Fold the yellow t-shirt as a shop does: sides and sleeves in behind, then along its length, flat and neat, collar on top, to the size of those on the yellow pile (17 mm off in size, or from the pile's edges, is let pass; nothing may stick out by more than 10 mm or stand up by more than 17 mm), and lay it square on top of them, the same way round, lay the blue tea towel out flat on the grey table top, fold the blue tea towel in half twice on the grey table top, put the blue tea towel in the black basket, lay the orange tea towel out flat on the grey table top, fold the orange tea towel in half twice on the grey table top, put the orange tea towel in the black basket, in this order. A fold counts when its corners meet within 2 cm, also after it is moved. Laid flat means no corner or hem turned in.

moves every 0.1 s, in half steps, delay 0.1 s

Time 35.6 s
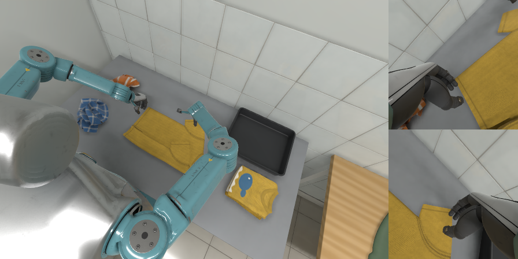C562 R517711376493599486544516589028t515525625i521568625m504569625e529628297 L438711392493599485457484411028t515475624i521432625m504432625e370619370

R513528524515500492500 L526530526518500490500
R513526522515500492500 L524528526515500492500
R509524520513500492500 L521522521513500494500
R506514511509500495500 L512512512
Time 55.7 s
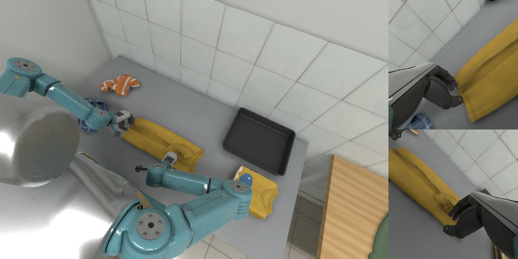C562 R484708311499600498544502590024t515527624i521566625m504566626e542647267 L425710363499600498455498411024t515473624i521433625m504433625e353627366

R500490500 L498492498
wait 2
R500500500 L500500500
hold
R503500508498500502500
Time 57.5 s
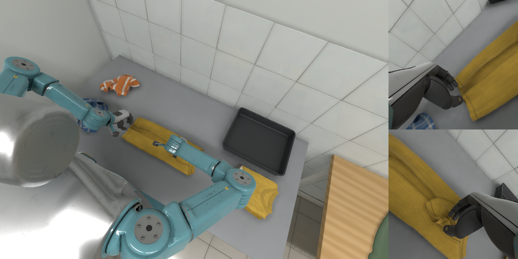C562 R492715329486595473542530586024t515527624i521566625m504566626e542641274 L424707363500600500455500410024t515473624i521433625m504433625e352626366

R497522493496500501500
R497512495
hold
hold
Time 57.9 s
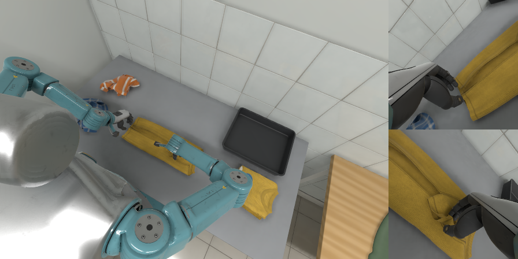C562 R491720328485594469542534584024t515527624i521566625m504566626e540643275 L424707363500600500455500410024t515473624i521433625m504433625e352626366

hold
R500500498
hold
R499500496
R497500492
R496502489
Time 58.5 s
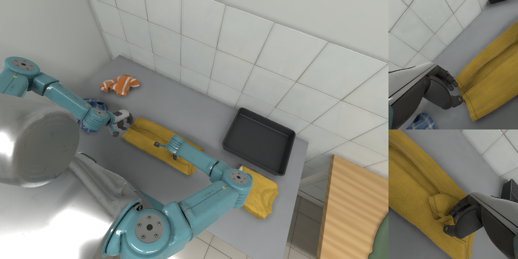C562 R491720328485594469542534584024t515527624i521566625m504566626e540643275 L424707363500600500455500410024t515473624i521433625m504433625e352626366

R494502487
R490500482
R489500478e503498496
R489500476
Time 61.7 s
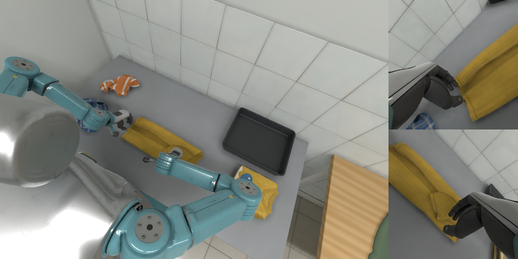C562 R488706313492598484544518588024t515527624i521566625m504566626e546641266 L424707363500600500455500410024t515473624i521433625m504433625e352627366

L500498500
R500498500e501504504 Le498504502
Re505512507 L500498500e497510506
Re507518509 Le495516507
Re508522511 Le495518507
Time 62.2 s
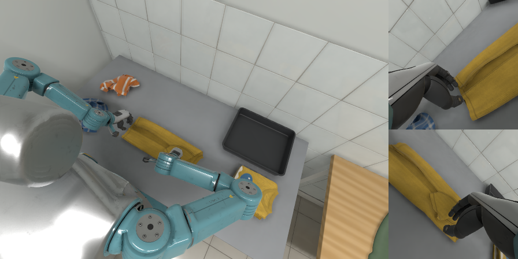C562 R488706313492598484544518588024t515527624i521566625m504566626e546642267 L424707363500600500455500410024t515473624i521433625m504433625e351628366

Re508524511 Le495518507
Re506524513 Le495520507
R500500502e506522513 Le497518508
Re504520511 L500502500e497516508
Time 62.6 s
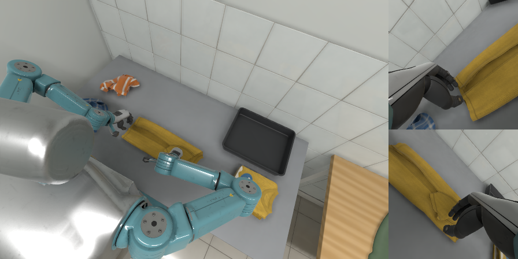C562 R488706313492598484544518588024t515527624i521566625m504566626e548647269 L424707363500600500455500410024t515473624i521433625m504433625e350632368

R500502500 Le499512504
hold
hold
hold
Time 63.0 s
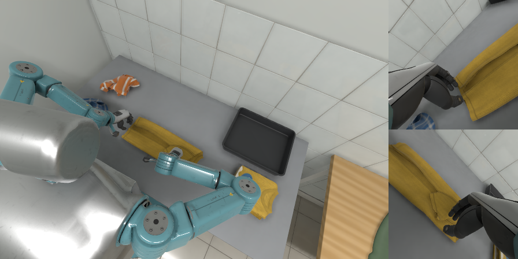C562 R488706314492598484544518588024t515527624i521566625m504566626e549650270 L424707363500600500455500410024t515473624i521433625m504433625e350634369

hold
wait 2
R500500498500502500500 L504500501 B499500502
R503500494 L508500501500502500500 B499499506
R505500493500504500500 L512500502500504500500 B499498510
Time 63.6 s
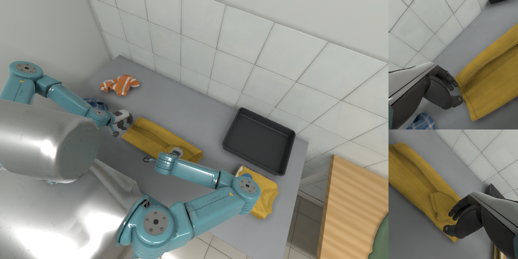C562 R488706314492598484544518588024t515527624i521566625m504566626e549650271 L424707363500600500455500410024t515473624i521433625m504433625e350634369

R507502495 L512500502500504500500 B500498510
L508500501 B500499506
hold
hold
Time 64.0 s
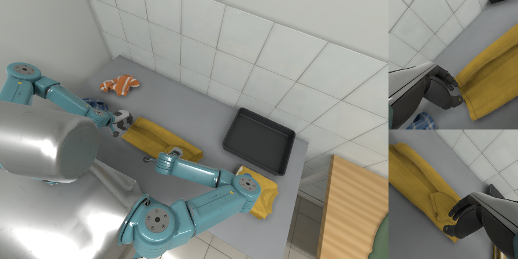C562 R488706314492598484543518588024t515527624i521566625m504566626e549650272 L424707363500600500456500410024t515473624i521433625m504433625e349634367

hold
R502500500500502500500
hold
R500500500
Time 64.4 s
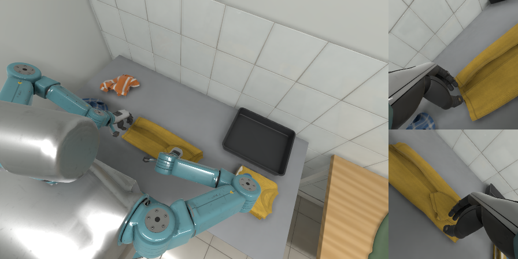C562 R488706314492598484544518588024t515527624i521566625m504566626e549650272 L424707363500600500456500410024t515473624i521433625m504433625e349634367

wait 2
R502500500t500499500i500501500m500501500 L502500498t500501500i500499500m500499500
R504500503500498500500 L503498496500502500500
R507498507502494500500 L507496495500506500500
R509496509502490500500 L511494492500510500500
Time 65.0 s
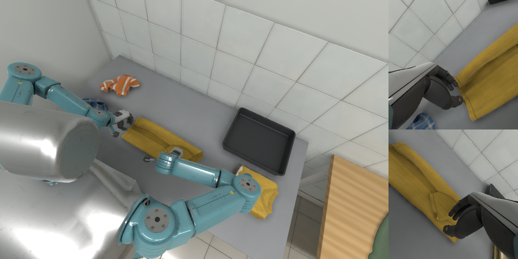C562 R488706314492598484544518588025t515527624i521567625m504567626e549650272 L425707362500600500455500411026t515473624i521433625m504433625e349634367

R514496512502486500500 L516492486500514500500
R520496517504484501500 L521490483500516500500
R525496520504480501500 L525488479500520500500
R527494522504474499500 L530488476500526500500
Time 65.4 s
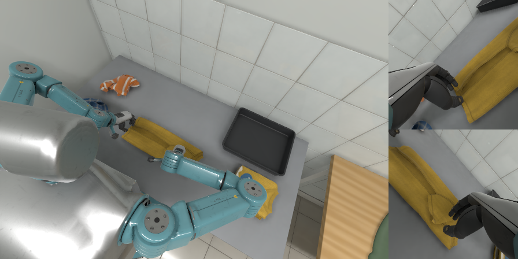C562 R492705317493599486533516593026t515526624i521567625m504567626e552647268 L428705359500600500446500416026t515474624i521432625m504432625e351633368

R529494524506472499500 L534488473500528500500
R530496527506470501500 L537488469500530500500e529486510
R532496527506470501500 L539490467500530500500e533484511
R531498525506470501500 L539490469500530500500
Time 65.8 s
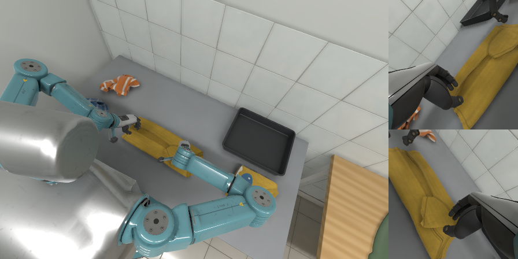C562 R498704323496599488513512598026t515526624i521567625m504567626e555641261 L436702353500600500429500430026t515474624i521432625m504432625e356631369

R529498522506468501500 L539492469500532500500
R529498521506468501500 L539494469498532500500
R527498520506470501500 L541494468498532500500
R525498520506470499500 L541496468500530498500e540488506
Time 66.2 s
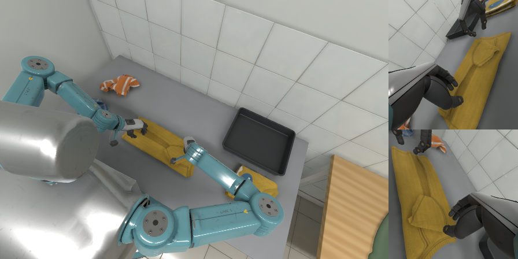C562 R504704327498600492492508599026t515526624i521567625m504567626e557637256 L443701347500600500416500445026t515474624i521432625m504432625e363629371

R524500518506468499500 L541498470500530498500
R520500515506468501500 L541498470500532500500
R519500511508470501500e503482494 L543496470500532500500
R519500509506470499500 L543498468500530500500
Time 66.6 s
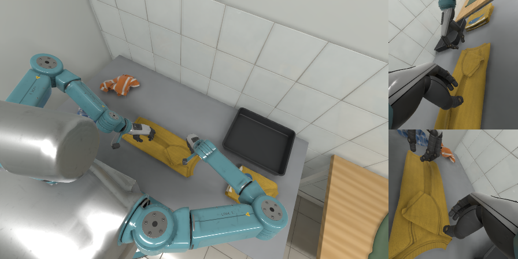C562 R509704331499600496467503594026t515526624i521567625m504567626e558634254 L453700340500600500405500469026t515474624i521432625m504432625e372627372

R517500509504472499500 L543500468500528500500
R513500508504474501500 L545500470500526500500
R511502506502478500500 L545502470498524500500e552490493
R512504504500480500500 L545504470498522500500e552492491
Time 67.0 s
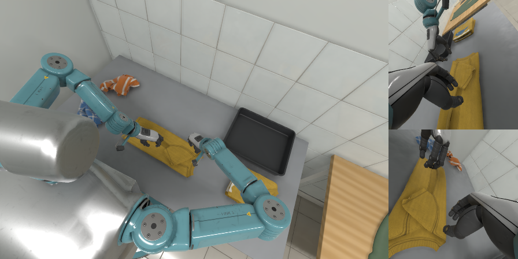C562 R513704333500600500449500586026t515526624i521567625m504567626e558631254 L463700333500600500401500489026t515474624i521432625m504432625e383625371

R511508506500480500500 L545508468500522498500e552496490
R511508506500482500500 L545510468500522498500
R510510503500482500500 L545514468500522500500
R510512503500482500500 L547516471500520500500
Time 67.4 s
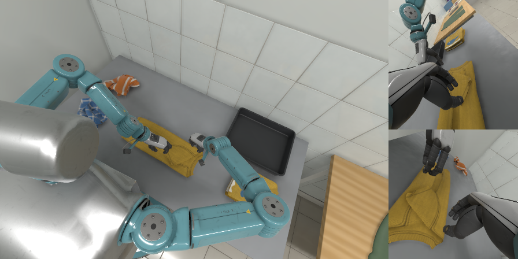C562 R515705334500600500439500579026t515526624i521567625m504567626e558631255 L471701327500600500400500504026t515474624i521432625m504432625e394624369

R510516503500482500500 L547518469500520500500
R510516503500482498500 L547518469500522500500
R508516503500482498500 L547520469500522500500e550516477
R506518503500482500500 L549522471498520498500e544524476
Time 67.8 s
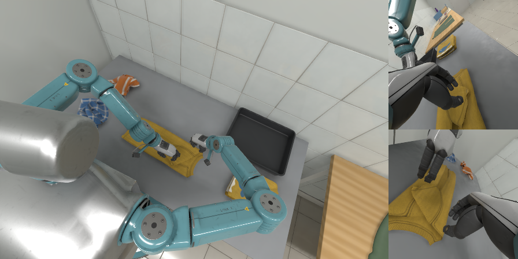C562 R517708335500600500429500570026t515526624i521567625m504567626e557633257 L481705320499600500402499519026t515474624i521432625m504432625e406624365

R508520501500482500500 L549524471498520498500e540532476
R508520501500482500500 L547524471500522500500e538540473
R504520501500484500500 L545526470500520500500e534544473
R502518502500486500500 L542524474500518498500e533540470
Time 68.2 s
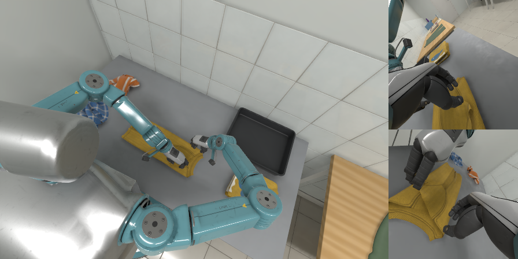C562 R518712335500600500420500560026t515526624i521567625m504567626e557636260 L492710314500600500406500534026t515474624i521432625m504432625e415630359

R502516500500486500500 L538522477500516498500e524538473
R502514500500488500500 L531518480500514500500e520540475
R502512500500492500500 L524514485500510500500e513534480
R500508500500494500500 L518510490500506498500e508526485
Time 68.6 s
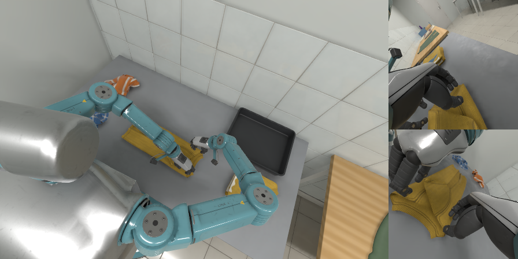C562 R519716336500600500414500551026t515526624i521567625m504567626e556638263 L501715308500600499411500546026t515474624i521432625m504432625e421639353

R500504500 L511508496500504498500e503520490
R500504500500498500500 L505506497e501518494
R500502500 L502502498500502500500e500510498
Le500504500
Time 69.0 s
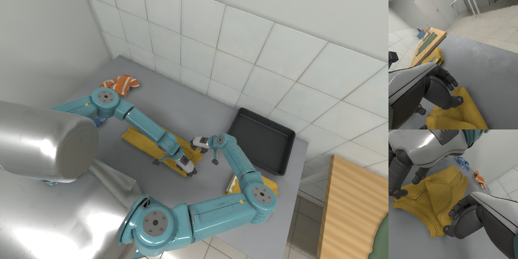C562 R519717336500600500413500549026t515526624i521567625m504567626e555639263 L503717307500600499413500549026t515474624i521432625m504432625e422644351

hold
hold
R500504500 L500504500
R500510500 L500510500e497516495
R500514500 L500514500502500500500e495526493
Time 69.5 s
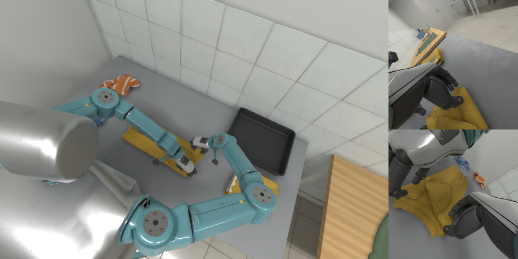C562 R519717336500600500413500549026t515526624i521567625m504567626e555640263 L503717307500600499413500549026t515474624i521432625m504432625e422644351

R500516502 L500516500e495526493
R500516502 L500516500e495524493
R500516502 L500516500e495522493
R500514500 L500514500e495520493
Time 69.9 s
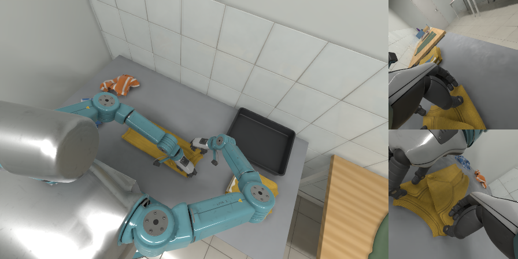C562 R519720336500600500413500549026t515526624i521567625m504567626e555641264 L503720307500600500413500549026t515474624i521432625m504432625e421650350

R500512500 L500512500e495518495
Le496512497
hold
R500500500
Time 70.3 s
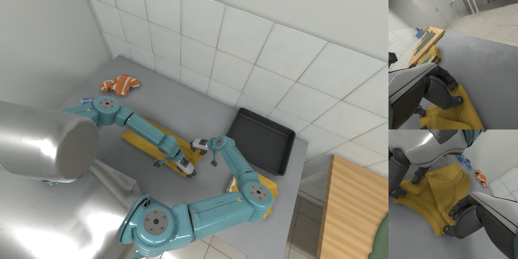C562 R519723336500600500413500549026t515526624i521567625m504567626e554642265 L503723307500600500413500549026t515474624i521432625m504432625e420653348

L500500500
hold
Rm499501499
R500502500 L500502500
R500504500 L500506500
R500506500 L500508500
R500506500 L500506500
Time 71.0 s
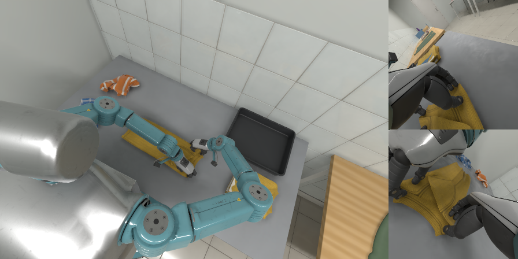C562 R519723336500600500413500549026t515526624i521567625m504568625e554643265 L503723307500600500413500549026t515474624i521432625m504432625e420654348

R500506500m501500501 L500506500
R500506500 L500506500
hold
R502508498 L500506502
Lt500500501
Ri500501501m500502502
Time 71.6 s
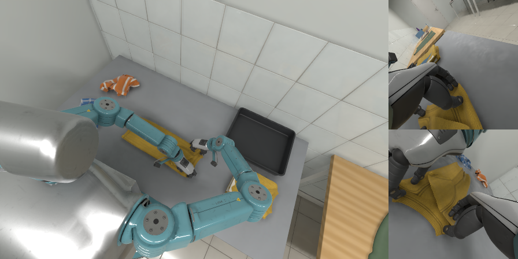C562 R519723336499600501413499549025t515526624i521566625m504566624e554643265 L503724307500600500413500549026t515474624i521432625m504432625e420654348

Ri500502501
hold
R500508498t500503500i500498500m500499501 Lt500497500i500503500m500502501
R498508500t500505500i500495500m500495500 L498506502t500494500i500505500m500504501
R496506501i500495500 L495506503i500505500m500504500
R493506503498500498500t500505500i500495500m500496500 L493506505t500494500i500505500m500506500
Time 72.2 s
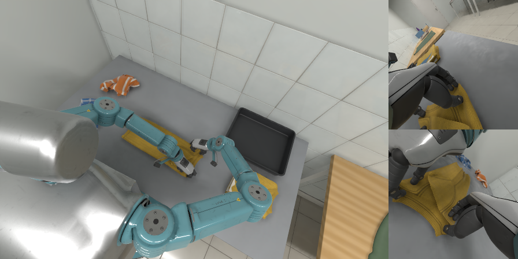C562 R518723336499600501413499549023t516528624i521565625m504565625e554643265 L503724307500600501413500549024t515473625i521434625m504433625e420654348

R493508503t500504500i500495500m500496501 L493506505t500494500i500505500m500506500
R493506503t500504500i500495500m500496501 L493506505t500494500i500505500
R493506503t499504500i500495500m500497501 L493506505t500494500i500506500m500506500
R493508503t499505500i500495500m500496501 L493506505t500494500i500506500m500506500
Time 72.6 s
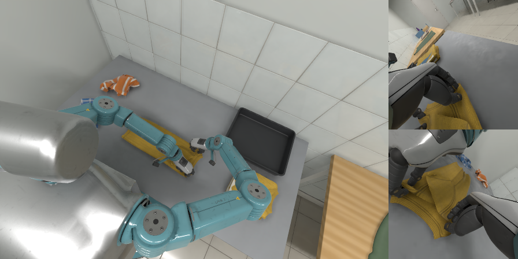C562 R517723337500600501413500549010t516533624i521558625m504558625e553643266 L501724308500600501413500549012t515467625i521440626m504440626e419654349

R493508503t500505500i500495500m500496501 L493506505t500493499i500507499m500506499
R496506501t500505500i500496500m500497501 Lt500493499i500508499m500506499
Rt500506500i500496500m500497501 Li500508499m500506500
Rt500507499i500496499m500496500 Lt500497499i499503499
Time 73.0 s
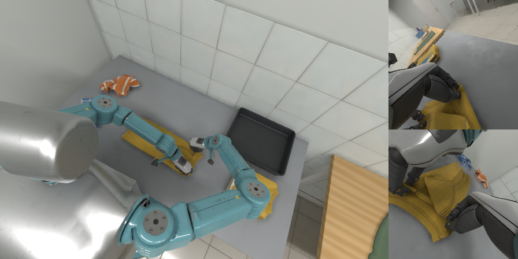C562 R515723338500600500413500549000t515537625i521551625m505551625e553643267 L500723308500600500413500549001t515462625i522444626m504446626e418654350

Rt500503499i500496499m500496500 Lm500507499
Rt501513496i499494498m500498499 Lt501481494i498514495m500506496
Rt503528489i498485493m500494496 Lt504466485i498522490m501510493
Rt505540480i497477488m501490494 Lt506456477i497528485m501513491
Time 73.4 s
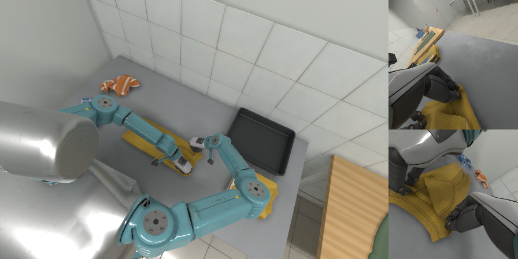C562 R515723338500600501413500549000t515536626i521550625m504549625e553643267 L500723308500600500413500549000t515464626i521448626m504450627e418654350

Rt506543477i497475486m501489493
Rt506541477
hold
Rt506540478
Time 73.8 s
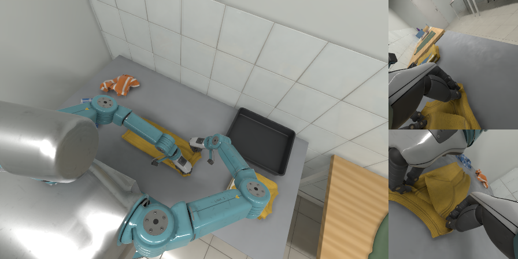C562 R515723338500600500413500549000t514539625i521550625m505549624e553643267 L500723309500600500413500549000t515462626i521449626m506450625e418654350

Rm503490495
hold
hold
Ri497474486
hold
hold
Rt507540478i497474486
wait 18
R500504500 L496504501
R498500502 L493502503500500500500e488512502
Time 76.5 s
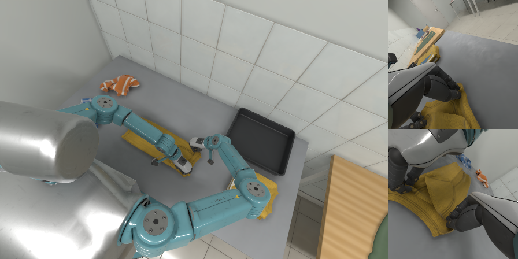C562 R515723338500600500413500549000t514540625i521549625m502548624e553643267 L500723309500600500413500549000t515462626i522449626m507450625e418654350

R491494505498500498500 L489494506e481516505
R487486508 L485486508498500498500e474512512
R480474511497500495500m503490494 L480476511497500495500e465510517
R476468515497500495500 L474470514497500495500e459512520
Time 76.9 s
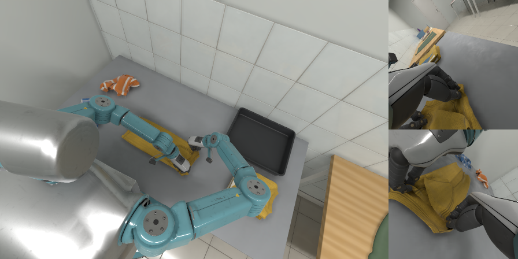C562 R514722339501600500413501549000t514540625i521549625m502548624e553642269 L498722310501600500413501549000t515462626i522449626m507450625e414656352

R471464518497500495500 L471464516497500493500e456504524
R469464518497500495500m502489494 L469464518497500493500
R469462518497500493500 L471462518497500495500
R469464516495500493500 L469464516495500495500
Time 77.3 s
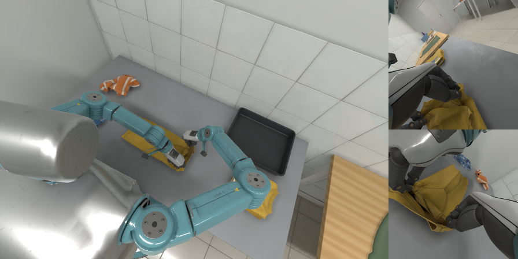C562 R508715342505600497413506549000t514540625i521549625m504548624e552638273 L492715313506600498413506549000t515462626i522449626m507450625e405657357

R469464518495500493500 L469464516495500493500
R469462518497500493500 L469464518495500493500
R469462518497500493500 L469462518497500493500
R469462518495500493500 L469462518497500493500
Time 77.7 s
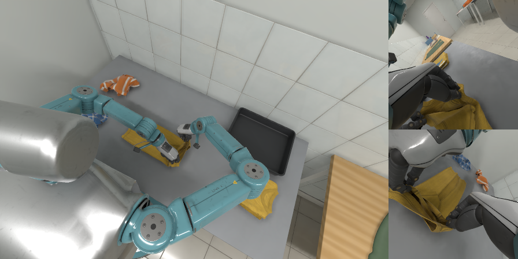C562 R501706346511599494414513549000t514540625i521549625m505549625e550633280 L485706317511599494413512548000t515462626i522449626m507450625e396654362

R469464518495500493500 L469464518495500493500
R467464517497500493500e483470534 L469466518495500493500
R467466517497500493500 L469466518497500495500
R469466518497500493500 L469466516497502495500
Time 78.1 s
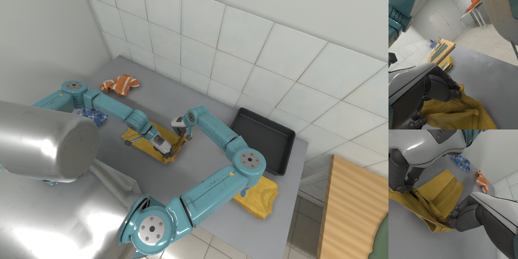C562 R494698350516598491414518548000t514540625i521549625m505549625e547628287 L479698320516598491414518548000t515462626i522449626m507450625e386651365

R469466518495500493500 L469466518495502493500
R467468517495500491500 L469468518493500491500
R467468519495500491500 L467470519495500491500
R467470519495500491500 L467470519495500491500e449482505
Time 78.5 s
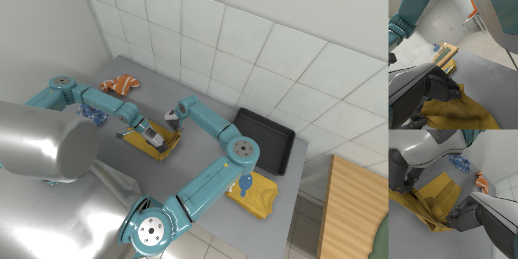C562 R488691353522597488416525548000t514541625i522549625m505549625e542623294 L472691324521597488415525547000t515462626i522449626m507450625e377648368

R469470518495500491500 L469472518495500491500
R471474516495500491500 L471476516495500491500
R476480515495500493500 L476480513495500493500
R480484511497500495500 L482484510497500495500
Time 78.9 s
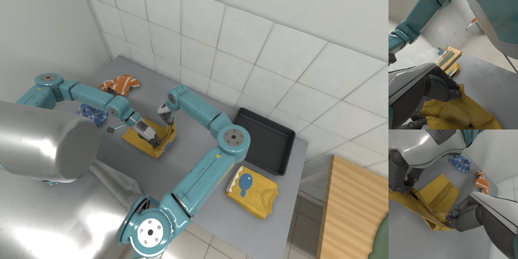C562 R482685357527595485417531547000t514541625i522549625m505549625e535618301 L467685327527595485417531546000t515462626i522449626m507450625e366645368

R489490506 L489490506498500498500
R495494503500500498500 L493494503
R498498502
hold
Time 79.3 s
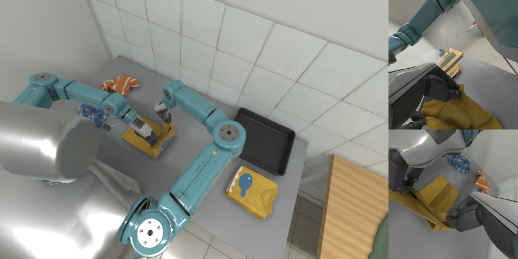C562 R479683358529594483418534546000t514541625i522549625m505549625e532617304 L464683329529594484418533546000t515462626i522449626m507450625e362645368

R500500500
hold
hold
hold
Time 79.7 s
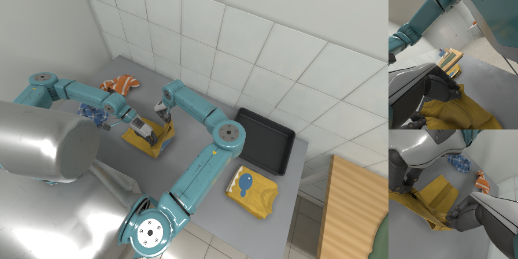C562 R479683358530594483418534546000t514541625i522549625m505549625e531616304 L464683329529594484418533546000t515462626i522449626m507450625e362645368

hold
hold
hold
hold
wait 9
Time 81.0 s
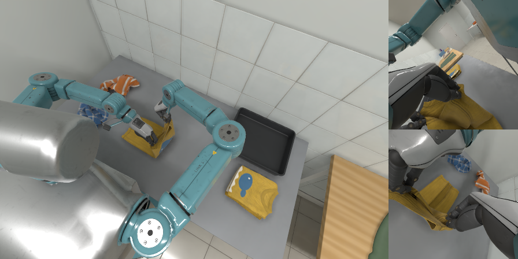C562 R479683358529594483418534546000t514541625i522549625m505549625e532616304 L464683329529594484418533546000t515462626i522449626m507450625e362645368

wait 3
R502500498 L502500500 B500500502
R507500495 L504500499498502500500 B500500504
R511500494498502500500 L507500495 B500501506
R515500494498504500500 L511500494500504498500 B500501508
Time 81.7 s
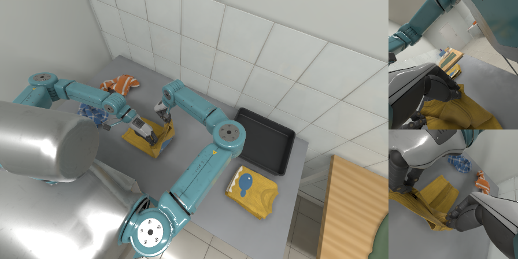C562 R479683358530594483418534546000t514541625i522549625m505549625e532617304 L464683329529594483418534546000t515462626i522449626m507450625e362645367

R515500492500504500500e512488488 L513500494 B500501510
R520500489500504500500e516490484 L515500492500506500500 B500501511
R524500485500506500500 L516500488500506500500 B500501513
R526500486500508498500 L518500488500506500500 B500502515
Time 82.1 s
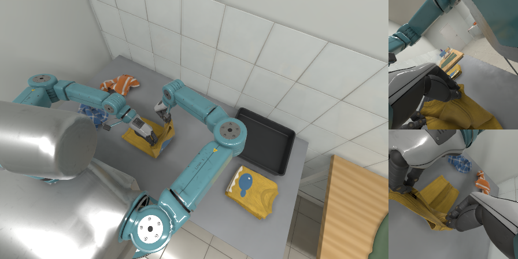C562 R479683358529594483418534546000t514541625i522549625m505549625e533615305 L464683329530594483418534546000t515462626i522449626m507450625e361646366

R529500484500508498500 L522500489500506500500 B500502517
R529500482500506500500 L522500487500508500500 B500502518
R533500481500508500500 L524500485500508500500 B501502519
R535500481500508500500 L526500486500508500500 B501502521
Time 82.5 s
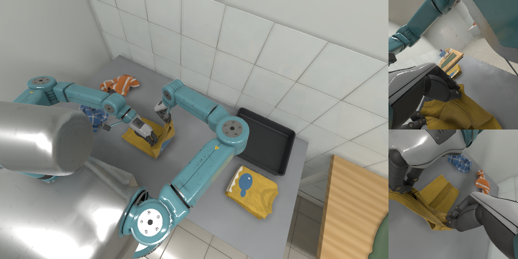C562 R479683358530594483418534546000t514541625i522549625m505549625e534615307 L464683329530594483418534546000t515462626i522449626m507450625e361646364

R535500481498508500500 L526500486500510500500 B500502522
R535500479498510500500 L527500484500510500500 B500502522
R538500475500510500500e529490466 L527500482500510500500 B500502522
R540500478500510500500e529492466 L529500482500510500500 B500502523
